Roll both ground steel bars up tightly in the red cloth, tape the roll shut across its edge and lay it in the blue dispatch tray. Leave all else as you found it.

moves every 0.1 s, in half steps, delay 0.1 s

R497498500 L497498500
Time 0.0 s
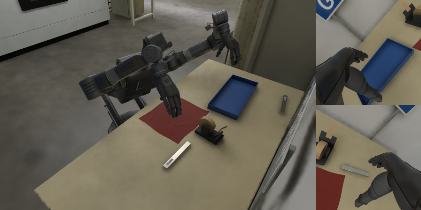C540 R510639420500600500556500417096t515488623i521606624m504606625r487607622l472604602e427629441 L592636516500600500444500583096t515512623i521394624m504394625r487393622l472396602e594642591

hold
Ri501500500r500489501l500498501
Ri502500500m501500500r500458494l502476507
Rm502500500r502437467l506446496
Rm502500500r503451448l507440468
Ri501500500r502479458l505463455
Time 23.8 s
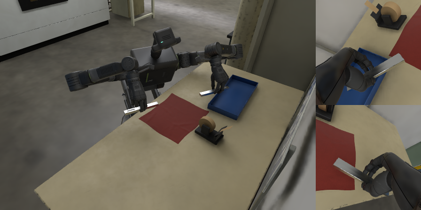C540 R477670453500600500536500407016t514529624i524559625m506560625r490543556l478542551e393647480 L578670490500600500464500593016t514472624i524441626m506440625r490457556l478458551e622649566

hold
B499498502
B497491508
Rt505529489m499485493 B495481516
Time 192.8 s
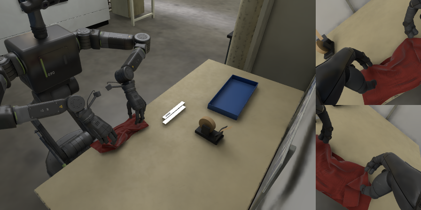C540 R439678410507599510583500445036t515521624i524572625m506572625r490540566l479539560e345618379 L466678445493599489429503571036t515479624i524428626m506427626r490460566l479461560e475623545

R417516522484512507500e484500496 L468514581511486489500
R428512519486512506500 L472512571511488489500
R445508516489510506500 L476510555508492491500
R462506510493506504500 L485506535506494494500
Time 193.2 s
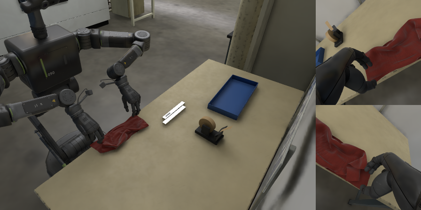C540 R424681414504600500578497438036t515521624i524572625m506572625r490540566l479539560e342618378 L461681460501600496424504564036t515479624i524428626m506427626r490460566l479461560e474624550

L492504517
hold
hold
hold
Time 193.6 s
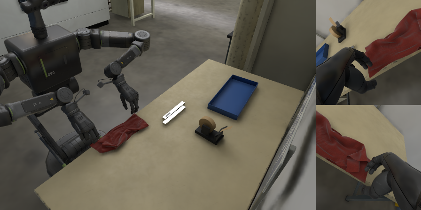C540 R420682414503600498577497437036t515521624i524572625m506572625r490540566l479539560e342619378 L460682463503600497422504563036t515479624i524428626m506427626r490460566l479461560e474624551

hold
L499496501
R500502500501500501500 L500502500503500503500
R501512499506500506500 L503510500506500506500
R501522496507500510500 L506520500507500510500
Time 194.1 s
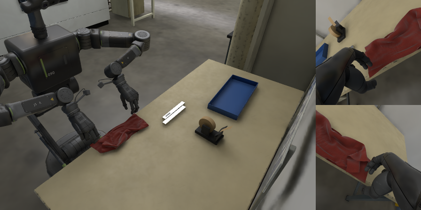C540 R420683414501600499577499437036t515521624i524572625m506572625r490540566l479539560e342619378 L460683463501600499422501563036t515479624i524428626m506427626r490460566l479461560e474624550

R501528493509500511500 L507526501509500511500
R501526496507500510500 L507528501507500510500
R501524499506500506500 L501524501506502506500
R497516503501500501500 L497516503501500501500
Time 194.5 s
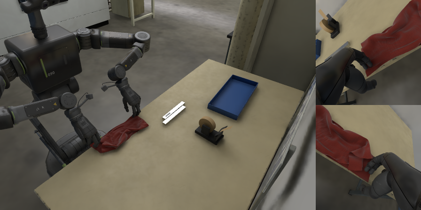C540 R421688413495600504577507437036t515521624i524572625m506572625r490540566l479539560e343621378 L461688463494600504423493563036t515479624i524428626m506427626r490460566l479461560e474626550

R493508504499500499500 L493506504499500499500e499498499
R489504509499500499500 L489506509499500499500
R487504510499500499500 L487506510500500497500
R487504510499500499500 L487506510500500497500
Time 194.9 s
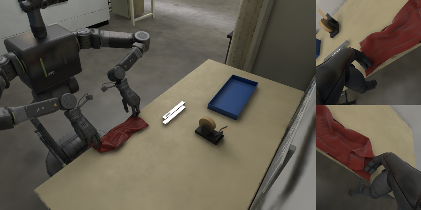C540 R420689415496600503577505437036t515521624i523572625m506572625r490540566l479539560e343622378 L460688464496600503423496563036t515479624i524427625m506427625r490460566l479461560e474626550

R486504509499500499500 L487506510499500499500
R489504506499500499500 L490506510
R493504504
L496506504503500500500
